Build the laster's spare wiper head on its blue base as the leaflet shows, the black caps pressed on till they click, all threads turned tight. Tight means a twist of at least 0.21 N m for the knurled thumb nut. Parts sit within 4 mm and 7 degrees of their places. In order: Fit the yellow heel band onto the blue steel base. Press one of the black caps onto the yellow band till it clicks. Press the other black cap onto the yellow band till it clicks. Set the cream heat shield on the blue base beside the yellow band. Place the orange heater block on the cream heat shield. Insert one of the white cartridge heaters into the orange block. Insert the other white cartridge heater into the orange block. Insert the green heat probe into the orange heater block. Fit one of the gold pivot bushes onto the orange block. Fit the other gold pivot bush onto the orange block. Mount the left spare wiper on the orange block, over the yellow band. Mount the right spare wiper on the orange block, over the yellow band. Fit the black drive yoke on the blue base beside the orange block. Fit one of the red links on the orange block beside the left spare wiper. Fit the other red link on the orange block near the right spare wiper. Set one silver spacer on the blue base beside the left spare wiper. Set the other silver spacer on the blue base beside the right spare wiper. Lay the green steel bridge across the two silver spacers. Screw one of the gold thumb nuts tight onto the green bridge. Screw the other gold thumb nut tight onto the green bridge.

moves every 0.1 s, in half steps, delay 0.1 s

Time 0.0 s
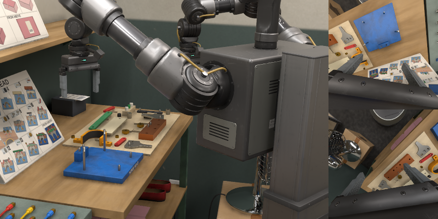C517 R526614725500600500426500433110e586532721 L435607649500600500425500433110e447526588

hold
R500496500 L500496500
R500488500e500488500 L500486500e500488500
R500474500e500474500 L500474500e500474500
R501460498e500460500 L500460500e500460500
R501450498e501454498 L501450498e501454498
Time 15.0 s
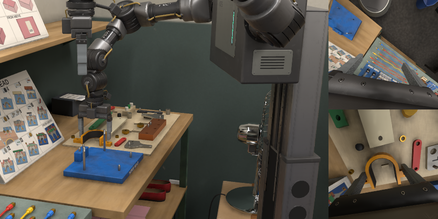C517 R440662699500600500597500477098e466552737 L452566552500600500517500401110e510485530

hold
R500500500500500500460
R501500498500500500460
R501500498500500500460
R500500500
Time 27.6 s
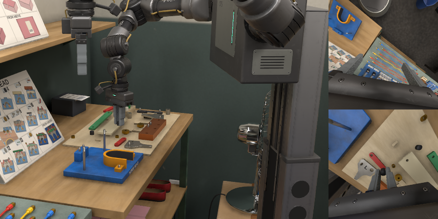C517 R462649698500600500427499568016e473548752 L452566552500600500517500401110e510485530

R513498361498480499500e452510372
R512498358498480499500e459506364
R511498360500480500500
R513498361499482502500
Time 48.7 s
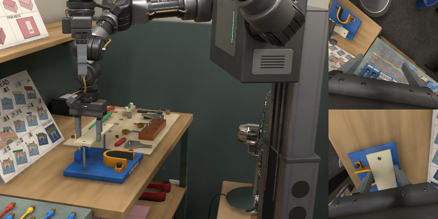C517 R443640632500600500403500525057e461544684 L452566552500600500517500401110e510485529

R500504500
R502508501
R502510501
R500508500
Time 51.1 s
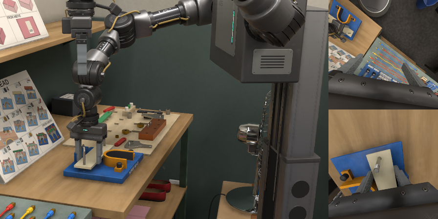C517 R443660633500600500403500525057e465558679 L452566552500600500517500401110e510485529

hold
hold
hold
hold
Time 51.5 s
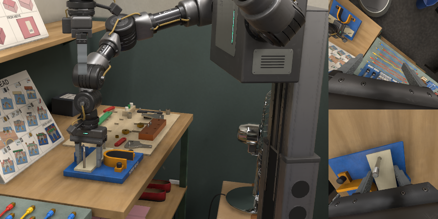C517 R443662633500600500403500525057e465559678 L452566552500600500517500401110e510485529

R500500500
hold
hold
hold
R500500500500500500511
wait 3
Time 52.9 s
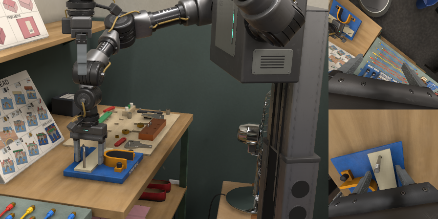C517 R443658632500600500403500525068e464556680 L452566552500600500517500401110e510485529

R528406553
R542428584
R553458607
R556482617499500497506
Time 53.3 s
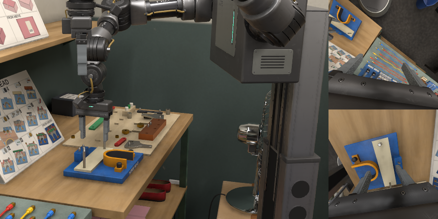C517 R448640641499600500403499525068e460544695 L452566551500600500517500401110e510485529

R561496620
R561504620
R560508617
R560508617e526496612
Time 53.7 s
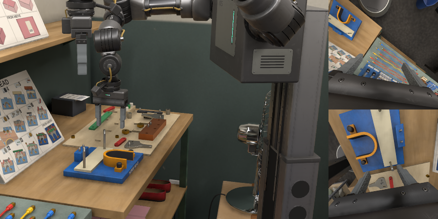C517 R459638664500600500403500525074e460542719 L452566552500600500517500401110e510485529

R561508620
R559506619
R560508617
R561508620
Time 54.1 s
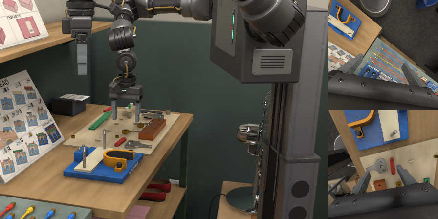C517 R471640688500600500403500525074e467542741 L452566552500600500517500401110e510485529

R559506616
R560506617
R560510617
R558516613e607498604
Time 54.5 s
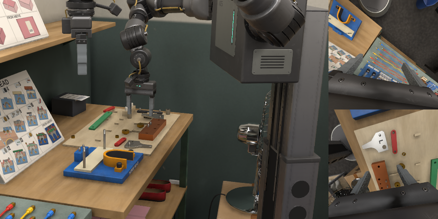C517 R483641711500600500403500525074e482544765 L452566552500600500517500401110e510485529

R548538595
R536560570
R519566541
R508556517
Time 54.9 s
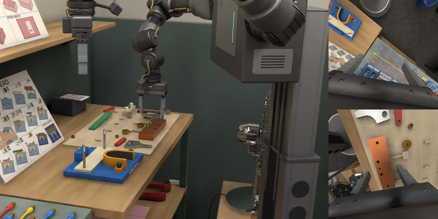C517 R493648730500600500403500525074e500546781 L452565552500600500517500401110e510485529

R502532504
R500512500
hold
hold
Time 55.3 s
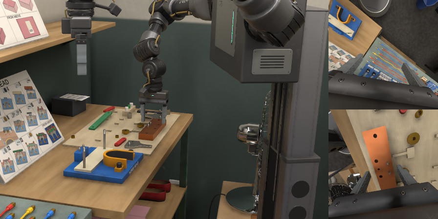C517 R494656732501600500403501525074e502549782 L452566552500600500517500401110e510485529

hold
R498512499
R498526499
R498530499
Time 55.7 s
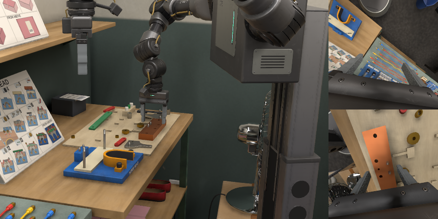C517 R494656732500600500403500525074e502550782 L452566552500600500517500401110e510485529

R500522500
R500512500
R503504499
hold
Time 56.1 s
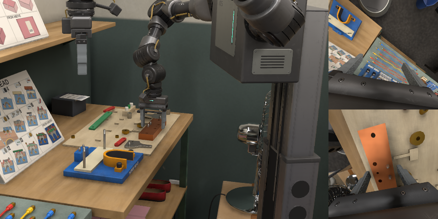C517 R494661732501600500403501525074e501552780 L452566552500600500517500401110e510485529

R500500500502500501460
R500500500502500501460
R500500500500500500460
R500500500500500500460
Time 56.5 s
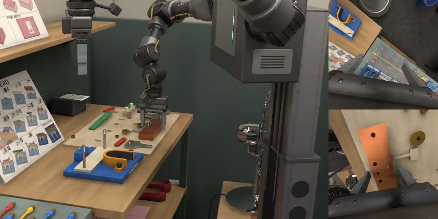C517 R494661732500600501403500525070e500553780 L452566552500600500517500401110e510485529

R500500500500500500460
R500500500500500500490
R500500500500500500490
R500500500500500500490
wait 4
R500484500500502500500
R499466497500506500500
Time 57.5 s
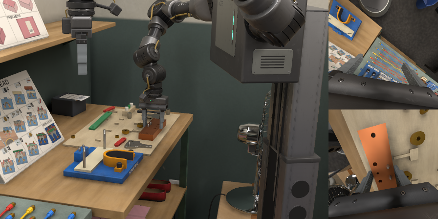C517 R494661732500600500403500525058e500553780 L452566552500600500517500401110e510485529

R494444487499520502500
R488432471499532502500
R481428455499542502500e465466477
R473438442500548500500
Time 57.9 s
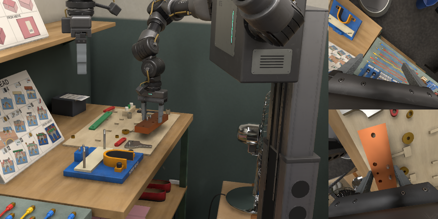C517 R492653729500600500408500540058e500549781 L452565552500600500517500401110e510485530

R468458439500550500500
R466472438500550500500
R468476442499548502500
R473476445499548502500
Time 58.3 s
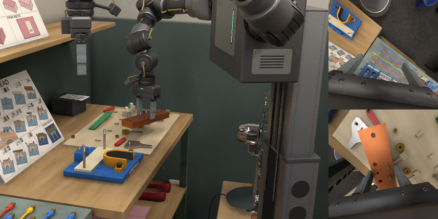C517 R486646718501600500428500569058e489546772 L452566552500600500517500401110e510485529

R475476446499548502500
R475476446500548500500
R474476448500548500500
R475478451500548500500
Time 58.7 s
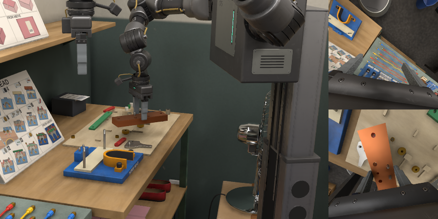C517 R481644708500600500456500590058e480546763 L452566552500600500517500401110e510484529

R476478452499550502500e468484453
R476478452499548502500
R478478453499548502500
R477478454500548500500
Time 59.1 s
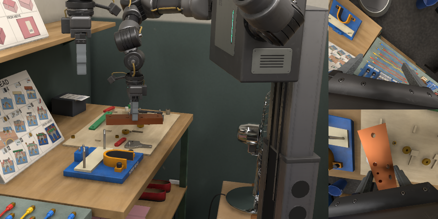C517 R475641699500600500489500599058e474544753 L452566552500600500517500401110e510484529

R477478454500550500500
R477478454500548500500
R478478453500550500500
R478478453500550500500
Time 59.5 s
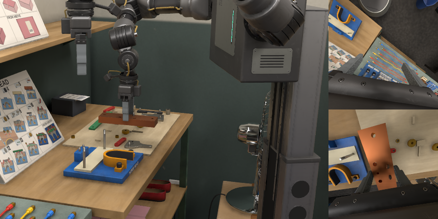C517 R471639690500600499523500597058e469543745 L452566552500600500517500401110e510484529

R478478453500550500500
R478478453501548503500
R478478453499548502500e483484456
R476478452500550500500
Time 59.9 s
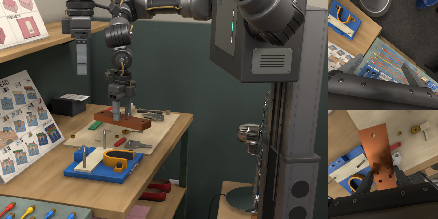C517 R466637681500600500556500583058e465543737 L452566552500600500517500401110e510484529

R477478454500550500500
R476476452500550500500e485484450
R476478452500548500500e486478448
R475476451500548500500e487472449
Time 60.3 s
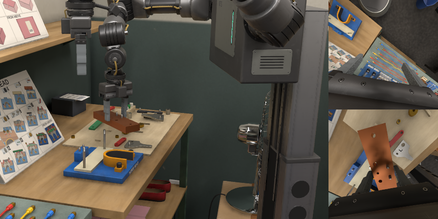C517 R461634671500600500581500558058e462541728 L452566552500600500517500401110e510485530

R475476451499548502500e490478453
R474476448499550502500
R473476445500550500500
R473476442500550500500e492482442
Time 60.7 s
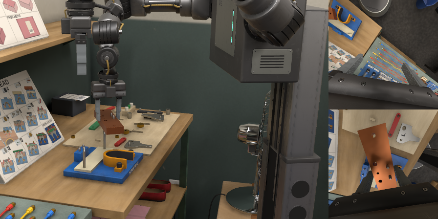C517 R455632661500600500596500527058e460538718 L452566552500600500517500401110e510484529

R471474438500548500500e492470438
R469476437499548502500e497476438
R472494444499544502500
R480514457499538502500
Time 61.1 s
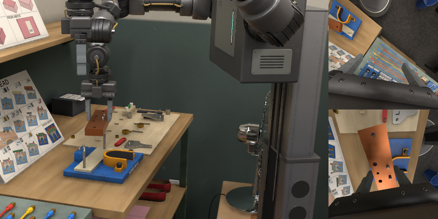C517 R449629649500600500600500493058e459535706 L452566552500600500517500401110e510485529

R490524475500526500500
R495522490500516500500
R500510500
hold
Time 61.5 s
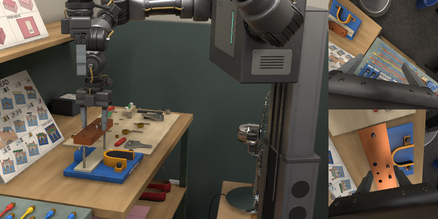C517 R446636645500600500597500476058e459541699 L452566552500600500517500401110e510485529

hold
hold
R503490499500502500500
hold
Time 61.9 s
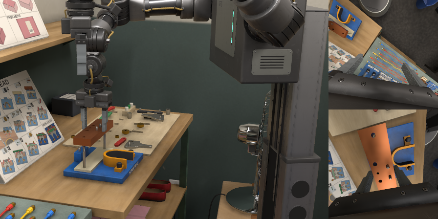C517 R446636645500600500597500476058e459541699 L452566552500600500517500401110e510485530

hold
hold
R504494500
R504496500
R504500500
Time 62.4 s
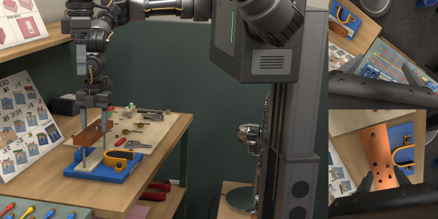C517 R446636645500600500597500475058e459542699 L452566552500600500517500401110e510485530

R502498501
R502500501
R503498499
R503498499
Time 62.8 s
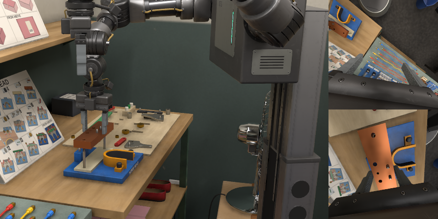C517 R446638645500600500597500475058e459543698 L452566552500600500517500401110e510485530

R503496499
hold
hold
hold
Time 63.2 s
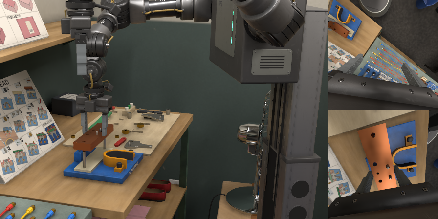C517 R446640645500600500597500475058e459544698 L452566552500600500517500401110e510485530

hold
hold
R503488499
R506486499
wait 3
R503500499
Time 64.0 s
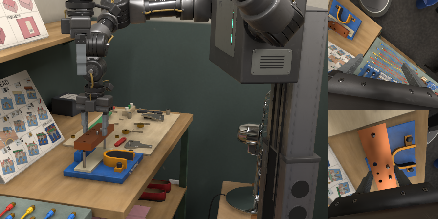C517 R447640645500600500597500475058e459544698 L452566552500600500517500401110e510485530

R503512499
R503522502
R503524499
R502534501
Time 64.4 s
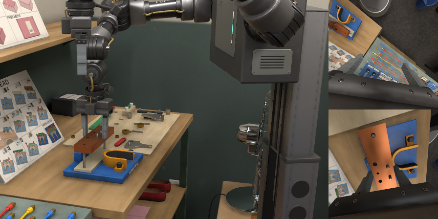C517 R447642645500600500597500475058e460546698 L452566552500600500517500401110e510485530

R502548501
R503560502
R503540499e505528492
R504514500e503512492
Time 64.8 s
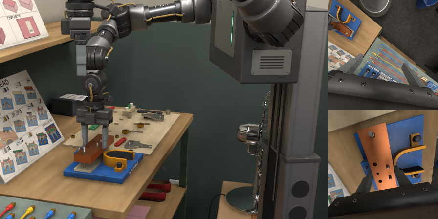C517 R446652645500600500597500475058e460552697 L451566552501600500517500401110e510485529

R506500502e500502496
Re499498497
R503492499
hold
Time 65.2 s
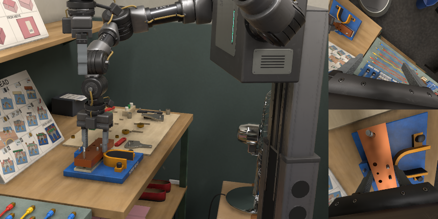C517 R447654645499600500597501475058e461554696 L452566552500600500517500401110e510484529

hold
hold
R503488499499502502506
hold
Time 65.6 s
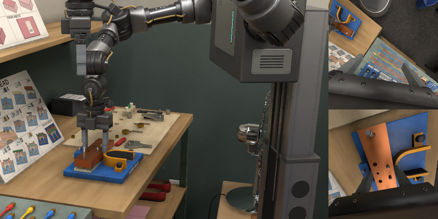C517 R447654645500600500597500475058e461554696 L452566552500600500517500401110e510484529

hold
R503488499500500500500
R503498502
R503510502
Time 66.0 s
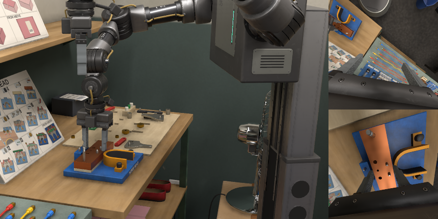C517 R447652645499600499597501475054e461553696 L452566552500600500517500401110e510484529

hold
hold
hold
hold
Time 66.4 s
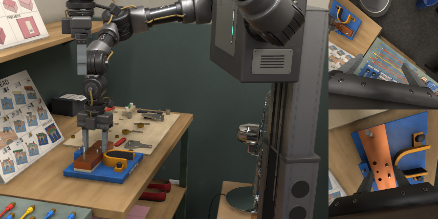C517 R447654645500600499597500475054e461554696 L452566552500600500517500401110e510485529

R500500500500500500512
hold
hold
R499500502
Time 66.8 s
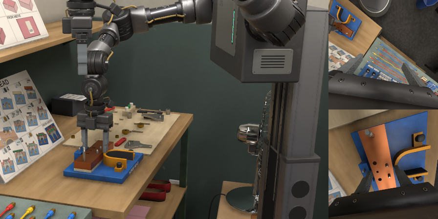C517 R447654645500600500597500475066e461554696 L452566552500600500517500401110e510484529

L500500500
hold
hold
hold
R500500500
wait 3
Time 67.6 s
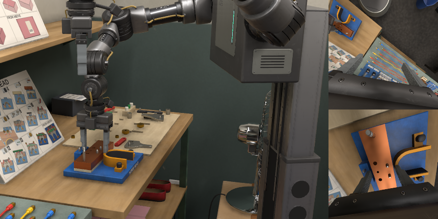C517 R447654645500600500597500475066e461554696 L452566552500600500517500401110e510485529

hold
R500500500
R498502499
hold
R500500500
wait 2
R501474503
R502446508
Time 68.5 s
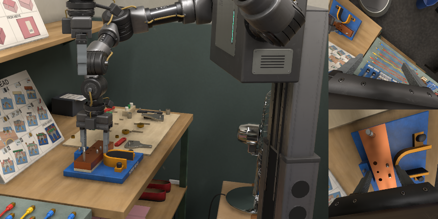C517 R446654645500600500597500475066e461554696 L452566552500600500517500401110e510485529

R503422535
R507422571
R510444606
R514476627501500498466e510472622
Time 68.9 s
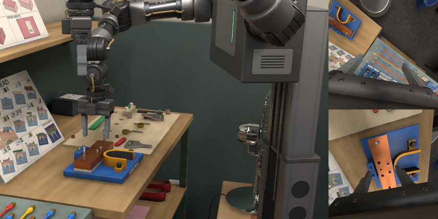C517 R447642651499600500597501475066e459546705 L452566551500600500517500401110e510485529

R515496640e520484629
R517504637e530488628
R517506637e538492626
R517506637500500500500e546492622
